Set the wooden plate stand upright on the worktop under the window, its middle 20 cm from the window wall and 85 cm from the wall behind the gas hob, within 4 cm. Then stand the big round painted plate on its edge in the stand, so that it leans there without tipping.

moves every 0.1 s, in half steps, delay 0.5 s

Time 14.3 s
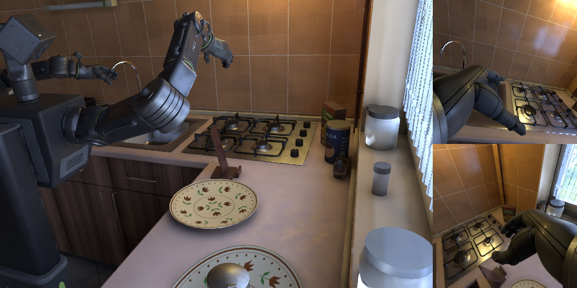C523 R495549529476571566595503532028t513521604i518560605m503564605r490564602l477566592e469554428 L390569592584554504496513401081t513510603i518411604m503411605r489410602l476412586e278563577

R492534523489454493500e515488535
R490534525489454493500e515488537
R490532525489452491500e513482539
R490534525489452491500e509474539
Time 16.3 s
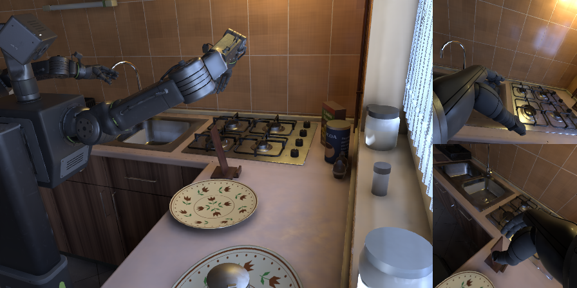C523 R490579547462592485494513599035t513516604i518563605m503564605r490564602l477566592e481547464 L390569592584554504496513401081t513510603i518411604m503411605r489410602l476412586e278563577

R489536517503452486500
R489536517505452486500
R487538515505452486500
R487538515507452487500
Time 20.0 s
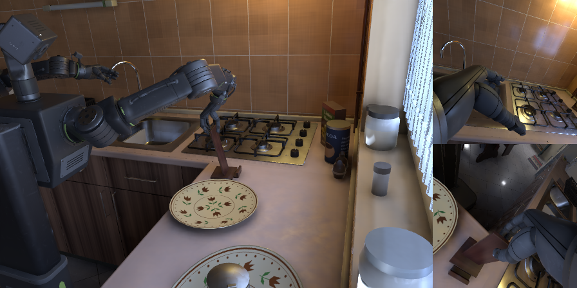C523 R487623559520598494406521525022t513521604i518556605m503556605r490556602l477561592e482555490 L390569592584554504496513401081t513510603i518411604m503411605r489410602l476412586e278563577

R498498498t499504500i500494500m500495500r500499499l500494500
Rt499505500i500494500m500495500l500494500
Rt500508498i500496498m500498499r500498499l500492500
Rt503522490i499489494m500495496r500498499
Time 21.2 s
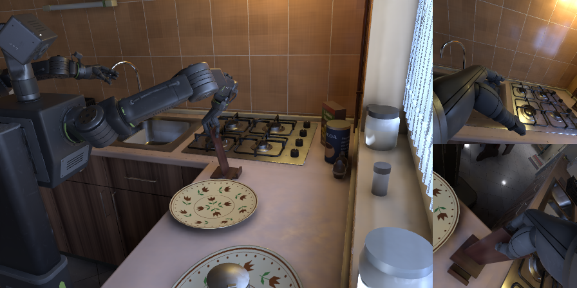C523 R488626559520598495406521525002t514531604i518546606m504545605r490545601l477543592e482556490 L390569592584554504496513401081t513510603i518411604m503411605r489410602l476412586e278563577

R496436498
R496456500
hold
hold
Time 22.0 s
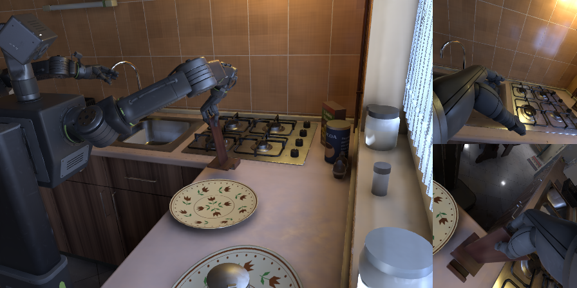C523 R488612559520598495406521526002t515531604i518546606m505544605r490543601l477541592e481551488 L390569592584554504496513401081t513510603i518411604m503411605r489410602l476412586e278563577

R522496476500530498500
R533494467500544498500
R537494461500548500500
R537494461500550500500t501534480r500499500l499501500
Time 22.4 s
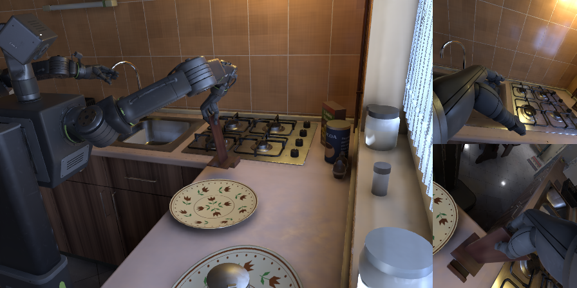C523 R488612559520598495406521526002t515531604i518546606m505544605r490543601l478540591e481551488 L390569592584554504496513401081t513510603i518411604m503411605r489410602l476412586e278563577

R537494461500550498500e506502452
R537494463500550498500e504500454
R537494463500550498500
R537494463500550498500
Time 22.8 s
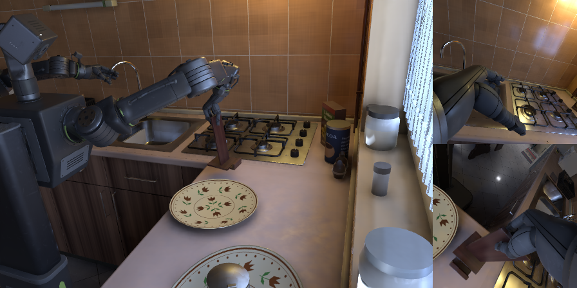C523 R492612555519598491411521540002t515530604i518545606m505544605r490543601l478540591e483552482 L390569592584554504496513401081t513510603i518411604m503411605r489410602l476412586e278563577

R537494463498550498500
R537492463498550498500
R537492463498550500500
R537492463500550498500
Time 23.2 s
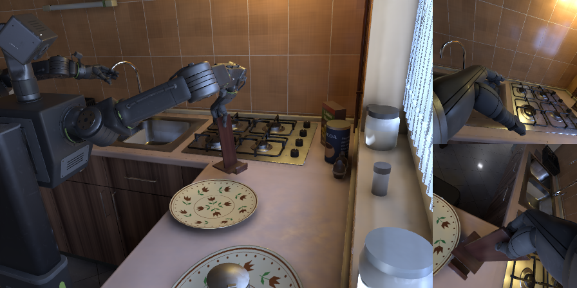C523 R498611549516598487426521564002t514530604i518545606m505544605r490543601l477541591e483553473 L390569592584554504496513401081t513510603i518411604m503411605r489410602l476412586e278563577

R537494461500550498500
R537494461500550498500
R537494461498550500500
R537494463498550500500
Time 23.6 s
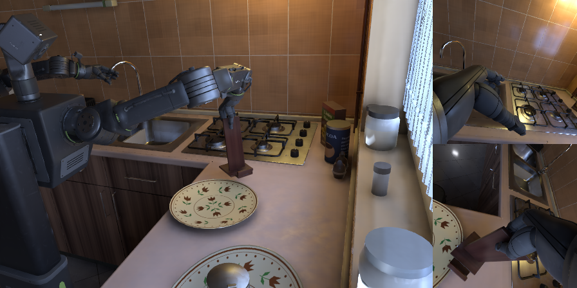C523 R505611543512598482446522582002t514530604i518545606m505544605r489543601l477541591e484555465 L390569592584554504496513401081t513510603i518411604m503411605r489410602l476412586e278563577

R537494463498550498500
R537492461498550498500e496514470
R537494461498550498500e494508471
R537494459498550500500e494502475
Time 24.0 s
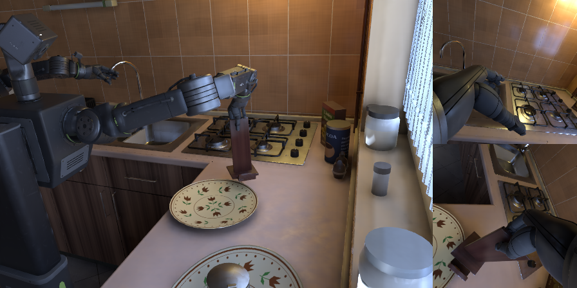C523 R511611537507598480471521593002t514530604i518545606m505544605r489543601l477541591e484558458 L390569592584554504496513401081t513510603i518411604m503411605r489410602l476412586e278563577

R537494459498550500500e494496479
R537494459498550498500e491486481
R537496459498550498500e489478483
R537496459498550498500e489474487
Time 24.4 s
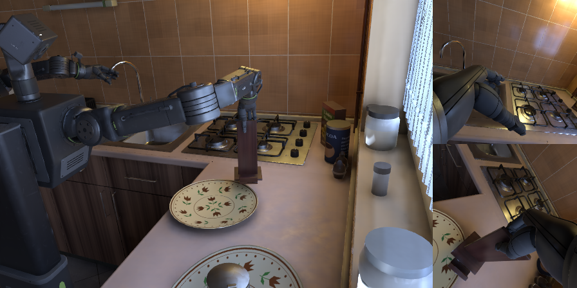C523 R518610531501598478499522598002t514530604i518545606m505544605r489543601l477541591e483562453 L390569592584554504496513401081t513510603i518411604m503411605r489410602l476412586e278563577

R537496459498550500500e491476491
R537496461500550500500e492476495
R537498461498550500500e492476497
R537500461498550498500e492476499
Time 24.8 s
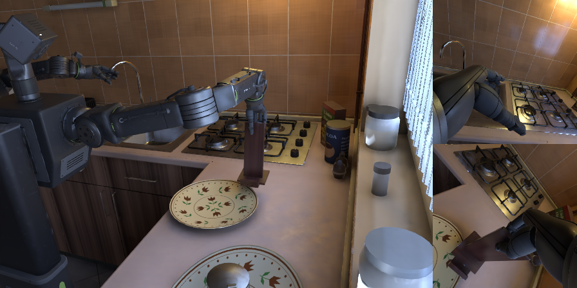C523 R524610525494597478526522594002t514530604i518545606m505544605r489543601l477541591e482560449 L390569592584554504496513401081t513510603i518411604m503411605r489410602l476412586e278563577

R537500459498550498500e494478502
R537500459500550500500e494482502
R537500459500550500500
R537500459500550500500
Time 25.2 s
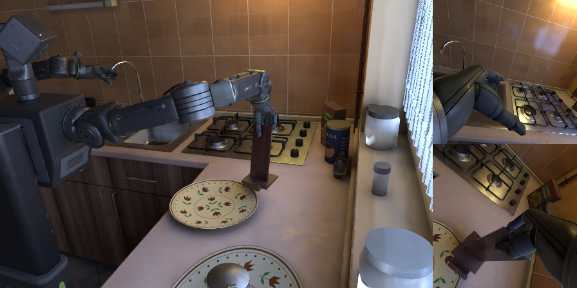C523 R531610519488597480551523583002t514530604i518545606m505544605r489543601l477541591e481556447 L390569592584554504496513401081t513510603i518411604m503411605r489410602l476412586e278563577

R537500461498550500500
R535502461498548500500
R535502459498550500500
R535504459498550500500
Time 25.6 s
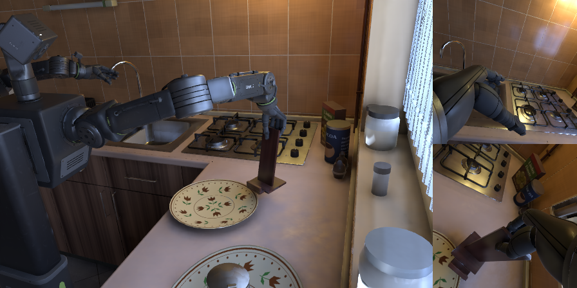C523 R537611513483597484572523566002t514530604i518545606m505544605r489543601l477541591e479553447 L390569592584554504496513401081t513510603i518411604m503411605r489410602l476412586e278563577

R535504459498550500500
R537506461500550500500e506498523
R535506461500550500500
R535506461500550500500
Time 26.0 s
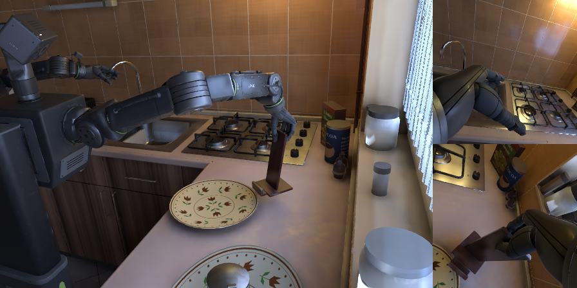C523 R544612507479597489587524543002t514530604i518545606m505544605r489543601l477541591e479552449 L390569592584554504496513401081t513510603i518411604m503411605r489410602l476412586e278563577

R535508461498550500500
R535510461498548500500
R531510462498546500500
R520506472500534498500
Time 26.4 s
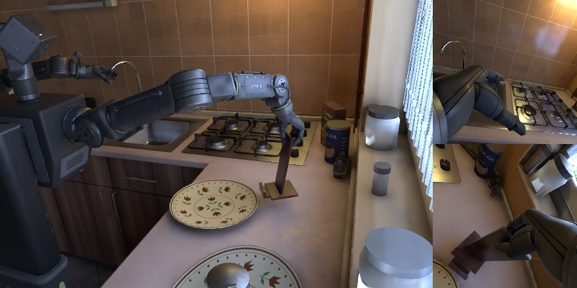C523 R550613500476597495595524517002t514530604i518545606m505544605r489543601l477541591e480552451 L390569592584554504496513401081t513510603i518411604m503411605r489410602l476412586e278563577

R509500485
hold
R496494498
hold
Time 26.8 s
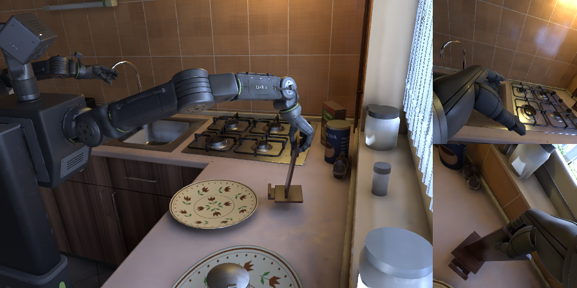C523 R556615495475597501596525490002t514530604i518545606m505544605r489543601l477541591e482554455 L390569592584554504496513401081t513510603i518411604m503411605r489410602l476412586e278563577

hold
R496496498500500502500
R496498498
R500510496500502504500
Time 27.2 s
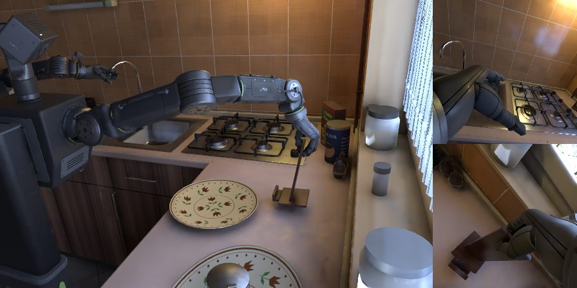C523 R559616492477597504595524479002t514530604i518545606m505544605r489543601l477541591e482554456 L390569592584554504496513401081t513510603i518411604m503411605r489410602l476412586e278563577

R504522494500506506500
R507534493500506506500
R505540492502506506500
R502536494
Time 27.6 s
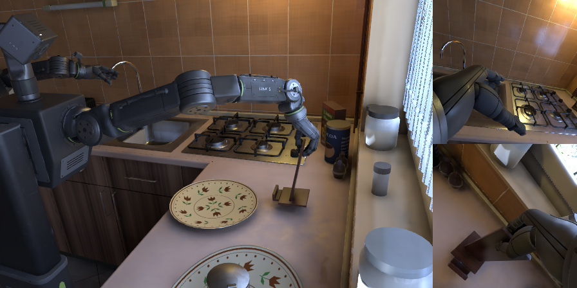C523 R559616492476597504595524479002t514530604i518545606m505544605r489543601l477541591e482554456 L390569592584554504496513401081t513510603i518411604m503411605r489410602l476412586e278563577

R498526494
R496514496
hold
hold
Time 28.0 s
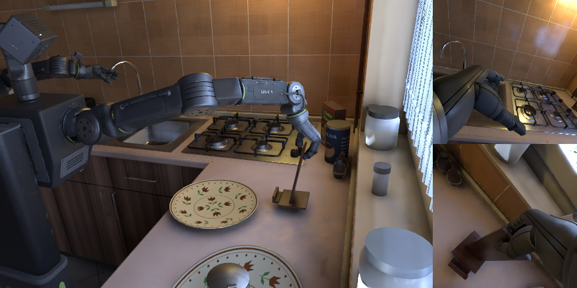C523 R560620492473596504593527477002t514530604i518545606m505544605r489543601l477541591e484558459 L390569592584554504496513401081t513510603i518411604m503411605r489410602l476412586e278563577

hold
hold
hold
R494494498
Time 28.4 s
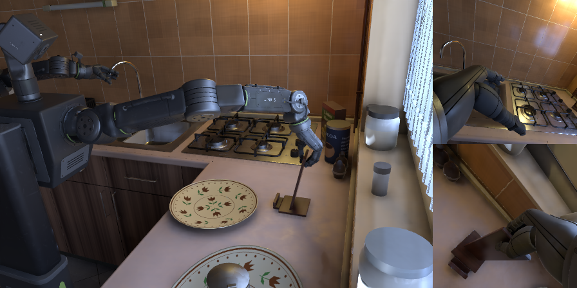C523 R561625491472596505593528476002t514530604i518545606m505544605r489543601l477541591e485560459 L390569592584554504496513401081t513510603i518411604m503411605r489410602l476412586e278563577

hold
hold
R494494500t501534480r501497499
hold
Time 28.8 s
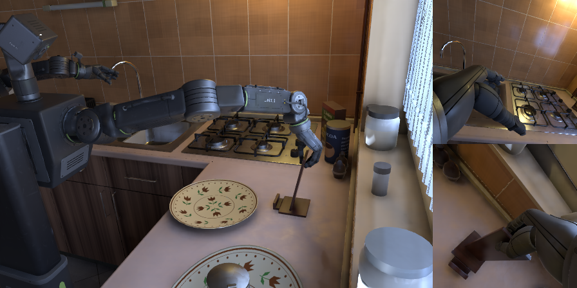C523 R561625491473596505593528476002t514530604i518545606m505544605r489543601l477541591e485561459 L390569592584554504496513401081t513510603i518411604m503411605r489410602l476412586e278563577

hold
R494496498t499519492i499488494m499494497r500499500
R494494498t501500500i500499500m500499500r499500500
Rt500499500i500501500m500501500r500501500l500501500
R494494498t500499500i499502500m501502500r500502500l500502500
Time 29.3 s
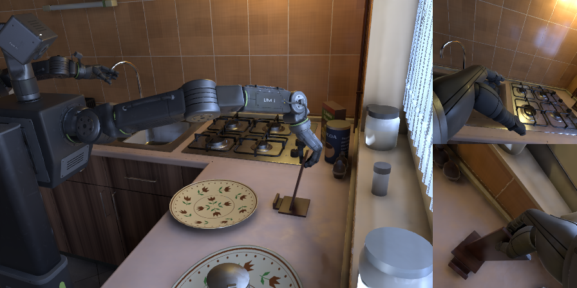C523 R560625491473596505593528476002t514530604i518545606m505544605r490543601l477541591e485560459 L390569592584554504496513401081t513510603i518411604m503411605r489410602l476412586e278563577

R494494498t499499499i499502499m501502499r500503500l500503500
R496490498t500498499i500502499m501503499r500504500l500504500
R500472496t499493500i500510500m500509500r500507500l499512501
R502452494t499489501i500514500m499513501r500511500l499516501
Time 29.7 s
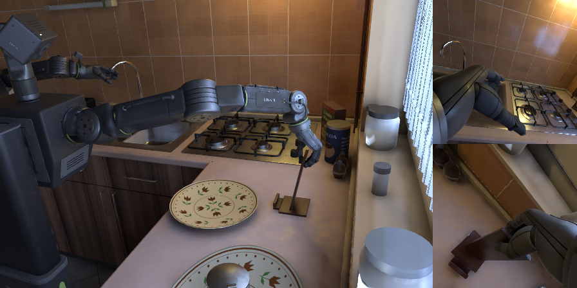C523 R560625491473596506593528476006t515528605i519547606m505545606r489543602l477541591e485560459 L390569592584554504496513401081t513510603i518411604m503411605r489410602l476412586e278563577

R497426490t499488501i499514500m498513501r500514500l499515501
R483412483500504502500t499493500m498510500r500512500l500512500e487460487
R452418470503512510500i500503500r500508500l501508500e477448464
R421438458506520521500e464434449
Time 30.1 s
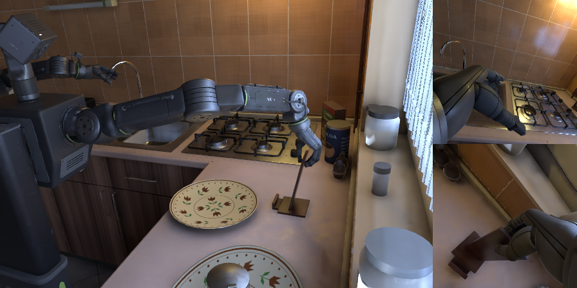C523 R560624491472596505593528476012t514525604i518551605m506550605r490548602l477547591e484560459 L390569592584554504496513401081t513510603i518411604m503411605r489410602l476412586e278563577

R394472447510526527500e455434432
R378498442512530531500e450440426
R372518440513532533500e446450425
R372528442513534533500
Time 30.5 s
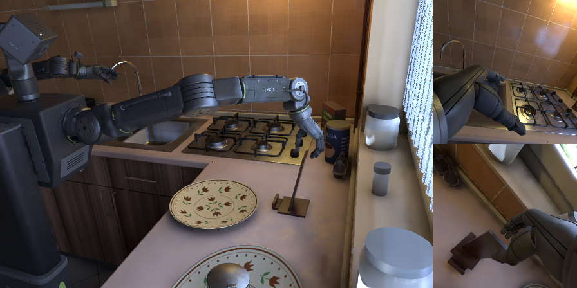C523 R559612490472596506592529474036t513515605i518564605m504564605r490563602l476565592e482554457 L390569592584554504496513401081t513510603i518411604m503411605r489410602l476412586e278563577

R378544444515534533500
R386560449518532532500
R403584456518532530500
R423604464520532530500
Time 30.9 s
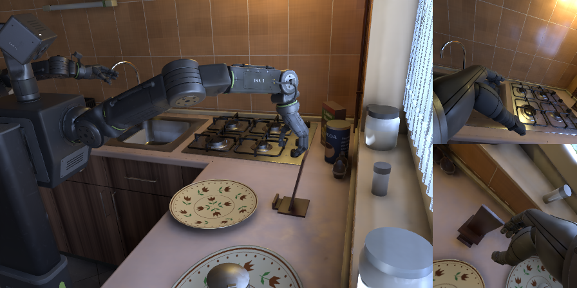C523 R541609482460590518582544464037t513515604i518564605m503564605r490564602l477566592e474544445 L390569592584554504496513401081t513510603i518411604m503411605r489410602l476412586e278563577

R444620473520532528500
R463626481520530526500
R475620486517524519500
R481608490513518513500
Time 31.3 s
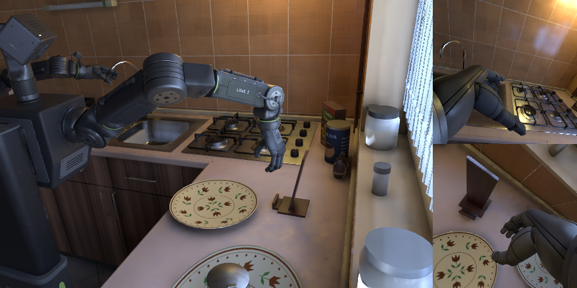C523 R523617474451580534566560455037t513515604i518564605m503564605r490564602l477566592e467540435 L390569592584554504496513401081t513510603i518411604m503411605r489410602l476412586e278563577

R485590493
R486572495
R490546495500502500500
R494524498
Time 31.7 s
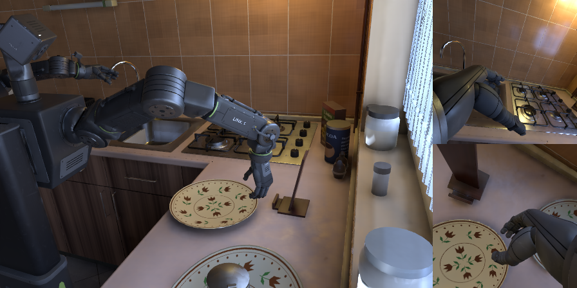C523 R516637472447567551549574453037t513515604i518564605m503564605r490564602l477566592e469549431 L390569592584554504496513401081t513510603i518411604m503411605r489410602l476412586e278563577

hold
hold
hold
hold
